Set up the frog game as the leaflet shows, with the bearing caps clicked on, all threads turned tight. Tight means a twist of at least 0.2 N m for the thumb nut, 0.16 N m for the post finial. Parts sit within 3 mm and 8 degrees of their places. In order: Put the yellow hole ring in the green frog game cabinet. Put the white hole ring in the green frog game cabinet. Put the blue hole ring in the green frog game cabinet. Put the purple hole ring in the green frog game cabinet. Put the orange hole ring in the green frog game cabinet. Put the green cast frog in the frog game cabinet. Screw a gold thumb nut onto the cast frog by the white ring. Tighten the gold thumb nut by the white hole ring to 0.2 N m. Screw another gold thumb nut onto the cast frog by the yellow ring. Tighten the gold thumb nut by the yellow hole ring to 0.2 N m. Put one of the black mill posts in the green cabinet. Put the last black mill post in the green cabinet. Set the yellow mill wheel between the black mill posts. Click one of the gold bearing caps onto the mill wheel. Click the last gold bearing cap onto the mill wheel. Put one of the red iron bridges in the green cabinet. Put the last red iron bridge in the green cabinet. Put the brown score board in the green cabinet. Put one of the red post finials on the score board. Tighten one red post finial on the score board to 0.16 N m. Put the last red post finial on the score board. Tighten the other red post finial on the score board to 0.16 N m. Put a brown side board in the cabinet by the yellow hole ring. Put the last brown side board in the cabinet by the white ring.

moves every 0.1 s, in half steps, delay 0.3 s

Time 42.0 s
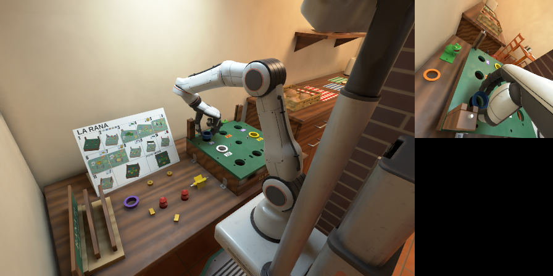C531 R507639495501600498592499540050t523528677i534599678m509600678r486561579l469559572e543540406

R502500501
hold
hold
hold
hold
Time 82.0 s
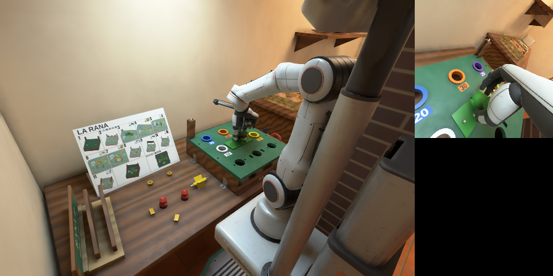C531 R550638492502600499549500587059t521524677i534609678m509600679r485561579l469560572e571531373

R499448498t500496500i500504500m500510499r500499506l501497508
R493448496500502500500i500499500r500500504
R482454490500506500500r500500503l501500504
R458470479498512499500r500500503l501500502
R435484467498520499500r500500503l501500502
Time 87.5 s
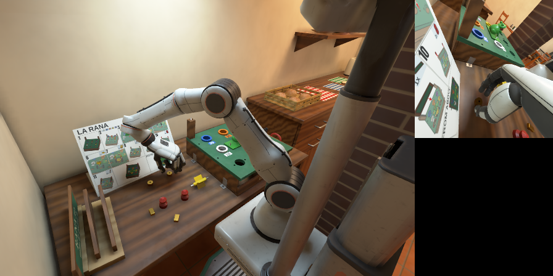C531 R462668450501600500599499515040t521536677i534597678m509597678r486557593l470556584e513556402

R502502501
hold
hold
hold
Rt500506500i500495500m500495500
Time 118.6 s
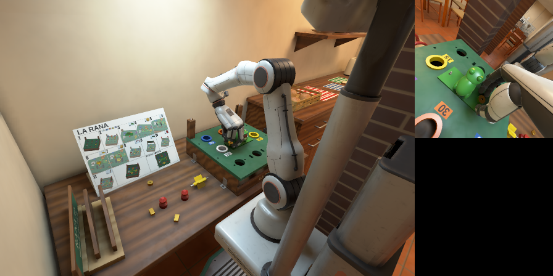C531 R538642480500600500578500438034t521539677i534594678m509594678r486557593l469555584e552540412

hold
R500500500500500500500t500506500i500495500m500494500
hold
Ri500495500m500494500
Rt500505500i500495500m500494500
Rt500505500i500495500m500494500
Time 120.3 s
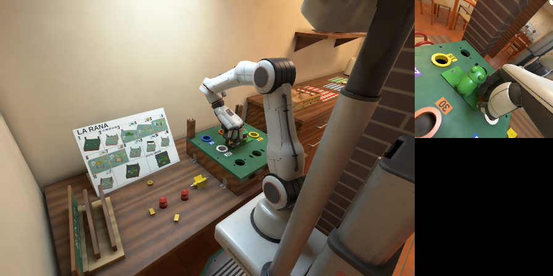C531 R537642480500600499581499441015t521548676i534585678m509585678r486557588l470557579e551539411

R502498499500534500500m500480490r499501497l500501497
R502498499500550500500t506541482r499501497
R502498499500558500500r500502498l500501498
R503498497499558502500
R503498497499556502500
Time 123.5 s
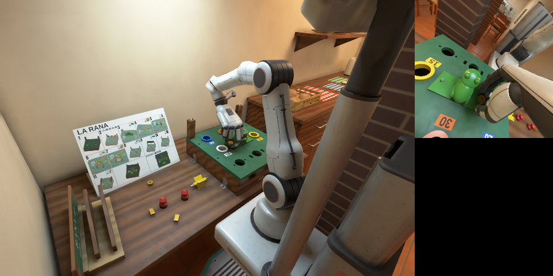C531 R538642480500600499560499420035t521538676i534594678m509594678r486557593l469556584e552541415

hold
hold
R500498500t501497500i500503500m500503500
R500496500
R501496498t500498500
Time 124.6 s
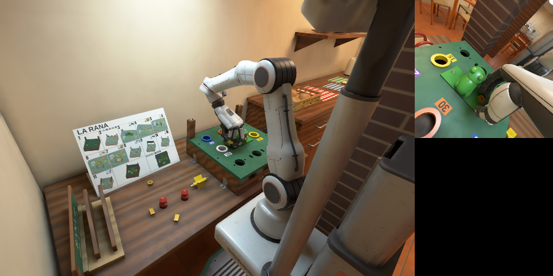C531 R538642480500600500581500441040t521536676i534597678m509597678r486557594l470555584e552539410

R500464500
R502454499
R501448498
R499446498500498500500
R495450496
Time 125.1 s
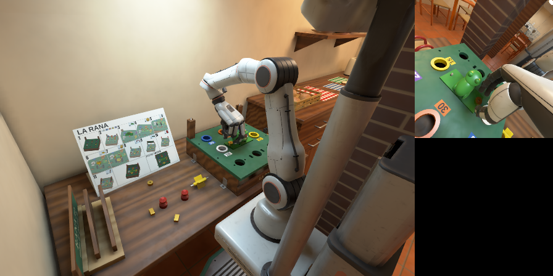C531 R537636480500600500580500441040t521536676i534597678m509597678r486557594l470555584e552538409

R481466488501492498500
R461486478501484498500
R437508466500474500500
R422526460498468499500
R415534455500466500500
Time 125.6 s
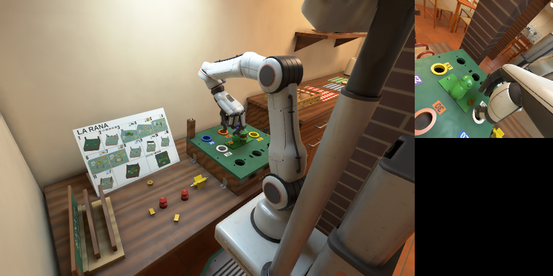C531 R534624478500600500583500445040t521536676i534597678m509597678r486557594l470555584e554537405

R412534454500466500500
R414532453499466502500
R415534455499466502500
R413534455499466502500
R413534455499466504500
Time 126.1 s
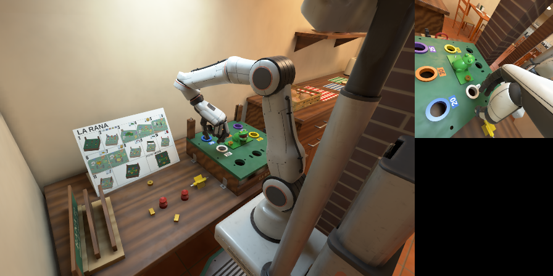C531 R512632467502600500596498472040t521536676i534597678m509597678r486557594l470555584e547537401

R413534455499464504500
R413534455499464504500
R413534455499464504500
R413534455499466502500
R413534455501466502500
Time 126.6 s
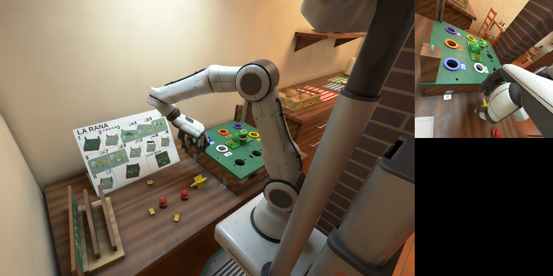C531 R488642455502600500600498506040t521536676i534597678m509597678r486557594l470555584e537539398

R412534454501464504500
R413534455499464504500
R415534457499464504500
R418534460499466504500
R426536463499470504500
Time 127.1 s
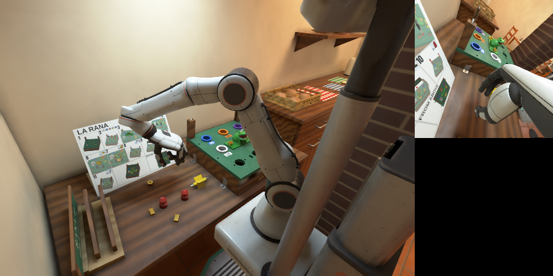C531 R463652442502600501592498538040t521536676i534597678m509597678r486557594l470555584e524545394

R447536473499478504500
R467532484499486504500
R485520495
R496510499
hold
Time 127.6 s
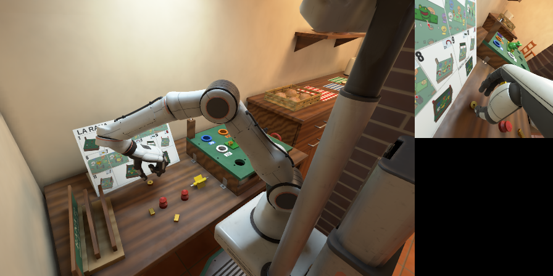C531 R444662433502600500579498561040t521536676i534597678m509597678r486557594l470555584e512553389

hold
hold
hold
hold
R504498501
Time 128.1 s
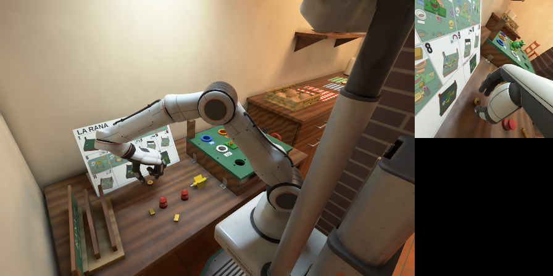C531 R442664432500600500578500562040t521536676i534597678m509597678r486557594l470555584e510554389

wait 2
R502496501
hold
R502498501
R502502499
R502508499
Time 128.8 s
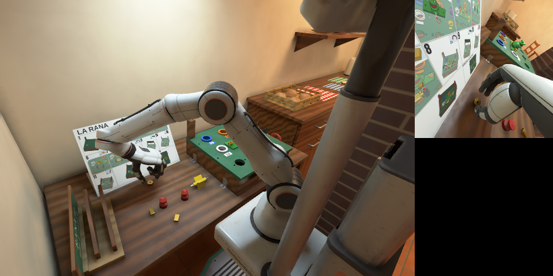C531 R443664433500600500578500562040t521536676i534597678m509597678r486557594l470555584e510554389

R502518501
R502526501500498500500
R504526501
R502520499
R502510499
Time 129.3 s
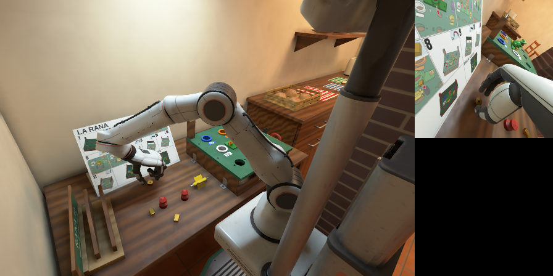C531 R443667433500600500578500562040t521536676i534597678m509597678r486557594l470555584e510555389

R502504499
hold
hold
hold
Rt500505500i500495500m500496500
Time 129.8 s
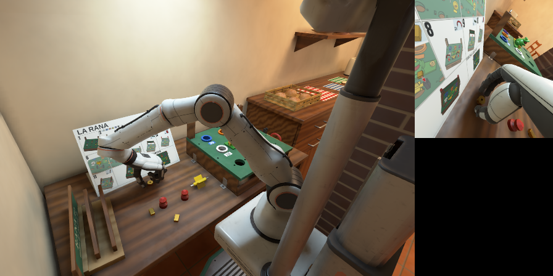C531 R443672432501600500578500563040t521536676i534597678m509597678r486557594l470555584e508556389

R502498501
Rt500505500i500495500m500496500
Rt500504500i500495500m500496500
Rt500503500i500495500m500496500
Rt500503500i500494500m500496500
Rt500504500i500494500m500496500
Rt500504500i500494500m500496500
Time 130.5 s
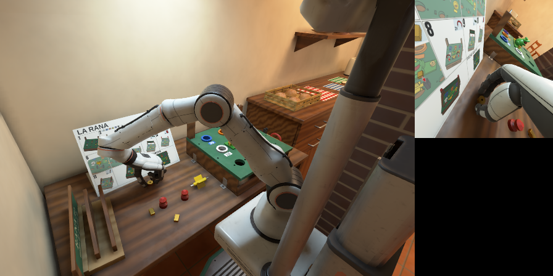C531 R443672433501600500578500563029t521541676i534591678m509592678r486557594l470555584e508556389

Rt500504500i500494500m500496500
Rt500499500i500500499m500496500
Rm500495500
Rt501507498i499495498m500499499
Rt502517495i498490498m500496497r500501496l501501497
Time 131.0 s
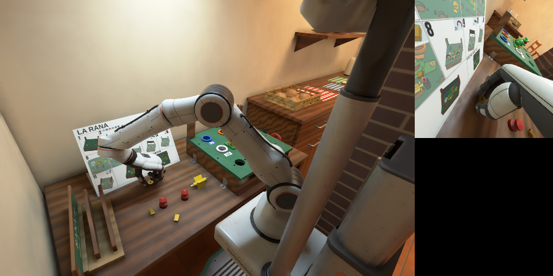C531 R443672433500600500578500563019t521545677i534584679m509586678r486557594l470555584e508556389

Rt501518495r500500496l501501496
Rt502518495i498491497m500494497r500500496
Rt502518495i498490496m500493497r500500496l501501496
Ri498489496r500500496
Rr500501496l501501497
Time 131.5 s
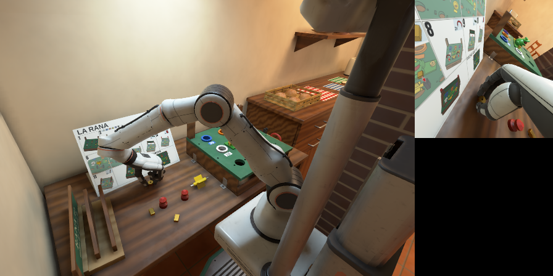C531 R443672433500600500578500563016t521546676i534582678m509585677r486557591l470556582e508556389

Ri498490497r500501496l500501497
R502496501
R504492501t503518495r500501496l500501497
R513484506500498500500
R526472512502492501500r500501497l500501497
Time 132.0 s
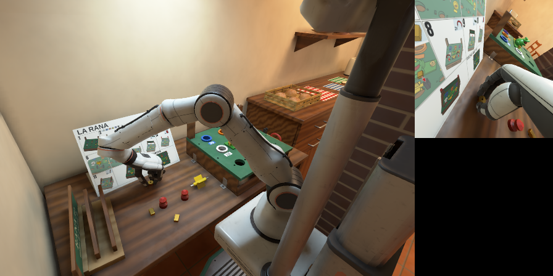C531 R443672433501600500578500563016t521547676i534582678m509585677r486557585l470558577e508556389

R543460524502484501500
R565454534500476500500t503519494i497488496m499492497r499502498
R581452544500472500500t503521493i497487495m499491496
R586454547502470501500t503524492i497486495m499490496r499502499
R588454548502470499500
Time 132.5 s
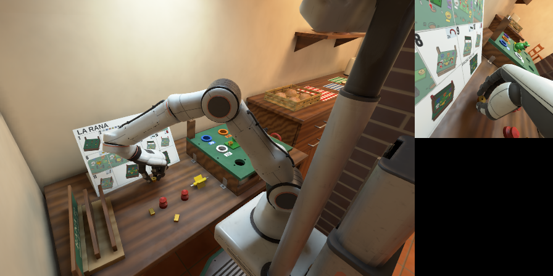C531 R448666435500600501573499568015t521547676i534582678m509585677r486558580l469559573e514551389

R588452548502470499500i497486495m500490496
R588452548502468499500
R588454548504468499500
R588454548504470501500
R586454547502470501500
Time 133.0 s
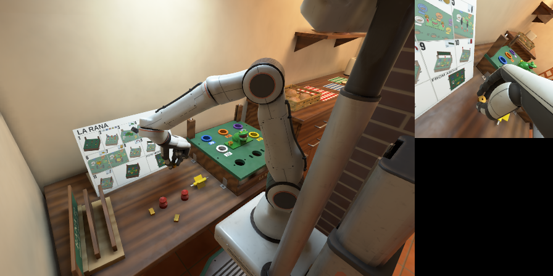C531 R470654448499600500551500586015t521547676i534582678m508584677r486560579l469559572e541536387

R587454550502470499500
R589456550502470499500
R589456550504468501500
R587458550504468501500
R582460546502472499500
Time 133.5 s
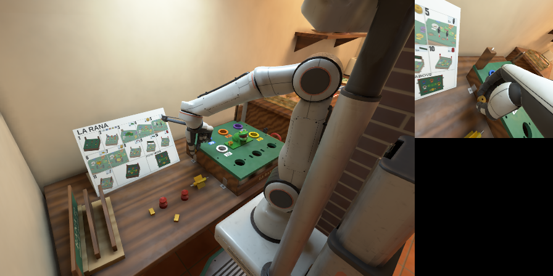C531 R494642461498600501522500597015t521547676i534582678m509585677r486560579l469559572e569530377

R573466541502476499500
R564468536502478501500
R558470535502480501500
R557470534502480499500
R555474532502480499500
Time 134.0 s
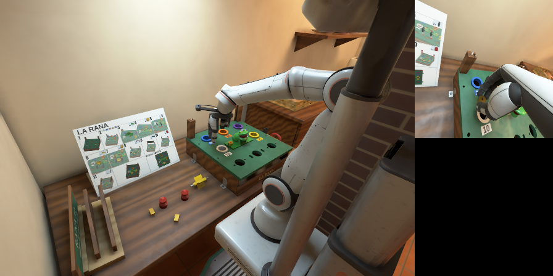C531 R516632473497600500493500600015t521547676i534582678m509585677r486560579l469559572e580533360

R558476530502482499500
R557478532502482501500
R555480532500480500500
R558482535500478500500
R564488536502476501500
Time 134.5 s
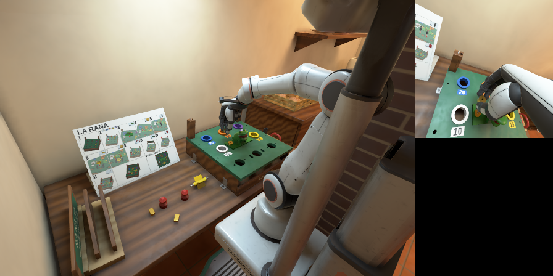C531 R532625482496600500474499597015t521547676i534582678m509585677r486560579l469559572e575533356

R569492540502474501500
R573504541500472500500
R577520542501472498500
R564542536501476498500i497485495
R545560524500484500500
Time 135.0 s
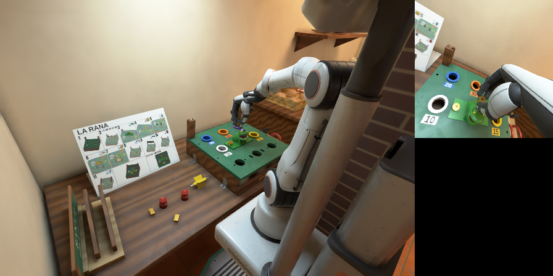C531 R548621492494600500454497589015t521547676i534582678m509585677r486560579l469559572e569531365

R524562511500492500500
R509552505
R502534501
R501518498501500498500
hold
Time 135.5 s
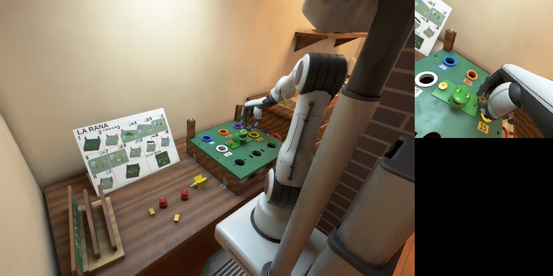C531 R563632500493600498438497578014t521547676i535581678m509585677r486560579l469559572e571531385

hold
hold
hold
R500500500500498500500
Rt504523493i496485494
hold
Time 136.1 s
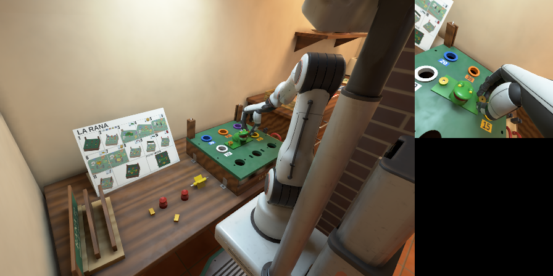C531 R563638500494600498438498578014t521547676i535581678m509585677r486560579l469559572e572531387

hold
hold
hold
hold
R499498498
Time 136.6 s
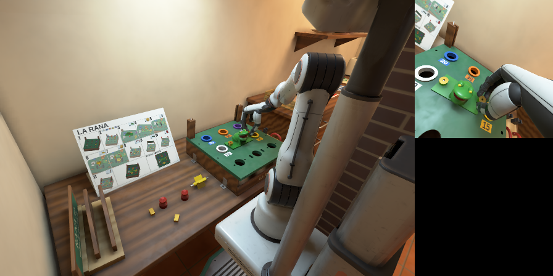C531 R563638500494600498437498578014t521546676i534581678m509584677r486560579l469559572e572531387

R497498497
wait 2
R499502498
R499504498499500502500
R499508498
R500510500
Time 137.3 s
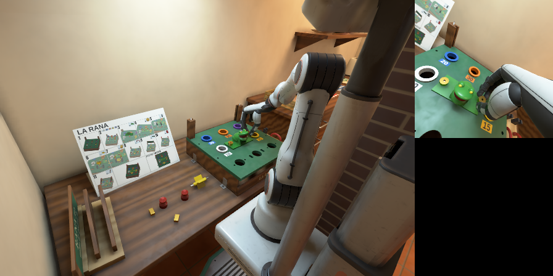C531 R563638500494600498437498578014t521546676i534581678m509584677r486560579l469559572e572531387

R500514500
R501514498m500492497
R499510498
R498504499500502500500
R498502499500514500500
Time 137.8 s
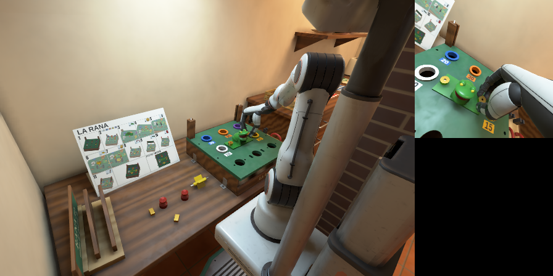C531 R563640500493600498437497578015t521546676i534581678m509584677r486560579l469559572e572531389

R499500498500526500500
R499500498502532501500
R498500499502532501500
R498498499500528500500
R498496499501522498500
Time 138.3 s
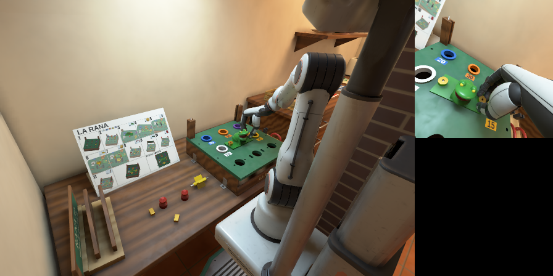C531 R563642500493600498445498584014t521546676i534580678m509584677r486560579l469559572e571531386

R498496499501514498500
R499492498500508500500
hold
R498494499
hold
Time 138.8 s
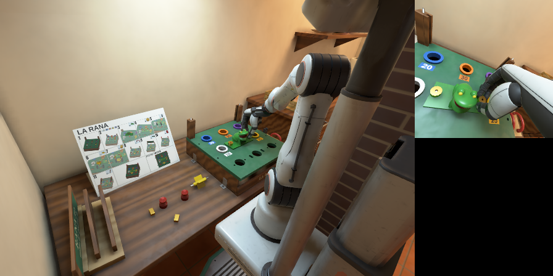C531 R563642500493600500466498594015t520547676i534580678m509584678r486560579l469559572e570531380

hold
R498496499t503512497i498492497m500495498
R498498499t499500500i500499500m500499500
Rt500499500i500501500m500501500
Rt500499500i500502500m500502500
R499498498505488497500t501499500i500502500m500503500
R499498496509476497500t501498500i500503500m500503500
R501496496511472497500t501492500i500511500m500509500r500500504l501498504
R503496503509476499500t501490500i499514500m500510500r500498505l500498504
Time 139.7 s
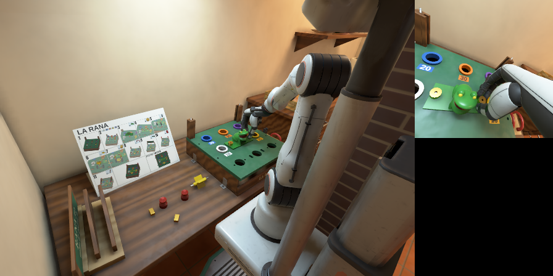C531 R562641500494600501464497593020t520544677i534583678m509587678r486560579l469559572e570531380

R512502529504484499500t501494500m500507500r500497510l501497508
R520506552l500499505
R515506540r500500505
Rr500500503l501500502
R501496498r500500503l501500502
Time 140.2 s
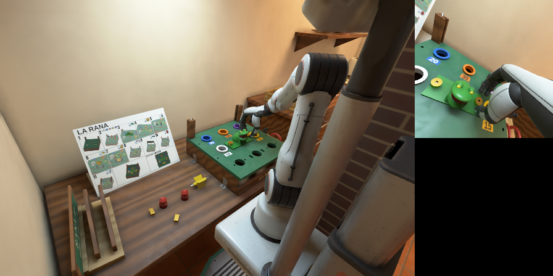C531 R564641504495600507448491585041t521535677i534597678m509597678r486558587l469556579e571531383

Rr500500503l501500502
Rr500500502l500500503
hold
R492498500
R480498498l501499501
R474498490
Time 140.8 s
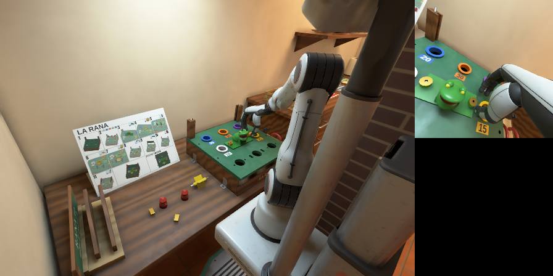C531 R566642507495600507448492585041t521535677i533597678m509597678r486558593l470556583e572531389

R470500476t503502500
R465500472t507504500
R460500486499502502500t512507500
R464502493t514513499
R477500487t510517498
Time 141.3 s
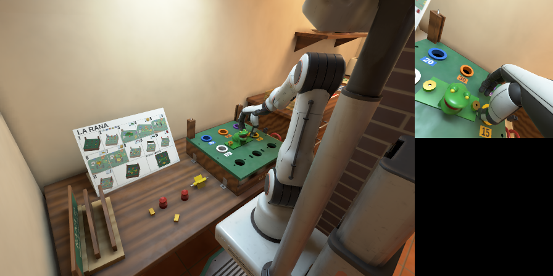C531 R562641506496600507447492585045t512530677i533597678m509597678r486557594l470555585e571531386

R510498480t504513498
R542498477t502505499
R554500502t500501500
R542500542t496496501
R518502551t495495501
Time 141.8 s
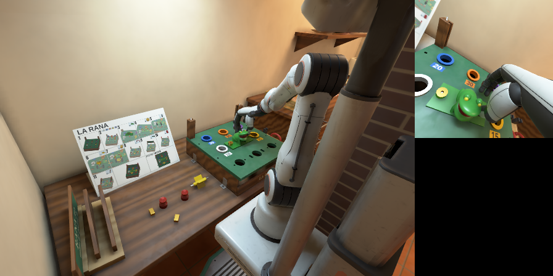C531 R556641501495600507448492585035t525541676i533597678m509597678r486557594l470555585e570531381

R493500531t493500500
R473498498
R468498475t500503499
R464500474t505505499
R460498488t510507499
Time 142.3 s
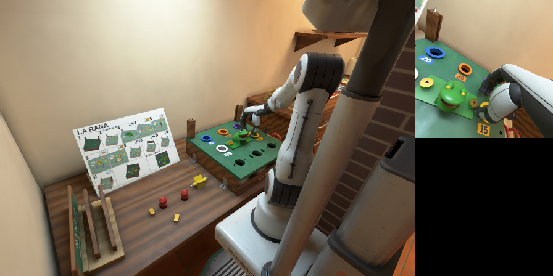C531 R564642507495600506448492585043t520533677i533597678m509597678r486557594l470555585e572531389

R464500493t513512499
R477500487t511518499
R508498481t505516498
R542498479t501505500
R553500504t499500500
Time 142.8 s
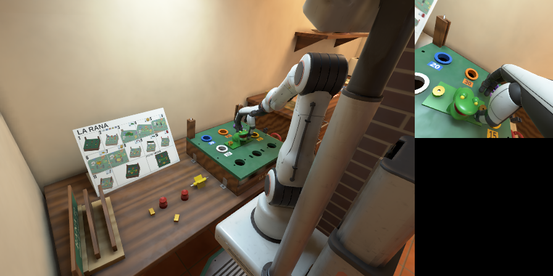C531 R556642503495600507448492585048t521528677i533597678m509597678r486557594l470555585e570531384

R542500542t497495501
R518500551t496495501
R491500529
R473500498t498501500
R468498475t500502499
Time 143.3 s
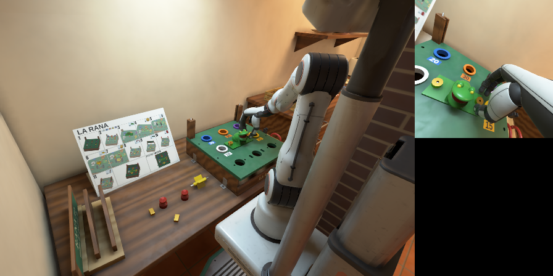C531 R565641505495600507448491585041t523535677i533597678m509597678r486557594l470555585e572531388

R464500474t505504499
R458500487t511505500
R462500493t514511500
R475500486t512517499
R508498481t505515498
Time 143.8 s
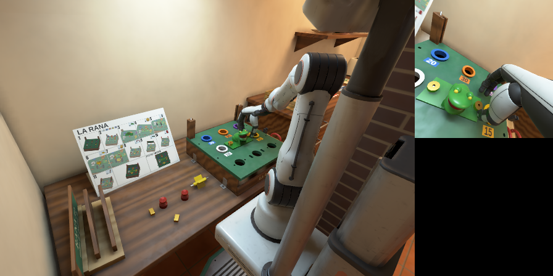C531 R560641504496600507448492585048t511527677i533597678m509597678r486557594l470555585e571531385

R542500479t500504499
R554500502
R542500540t496496501
R516500551t496496501
R489500528
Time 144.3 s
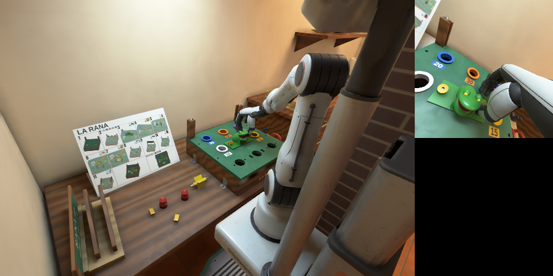C531 R559642500495600507448491585035t526541676i533597678m509597678r486557594l470555585e570531381

R473498498t498500500
R468498475
R464500474t506504500
R458500487t511506500
R464500493t514512499
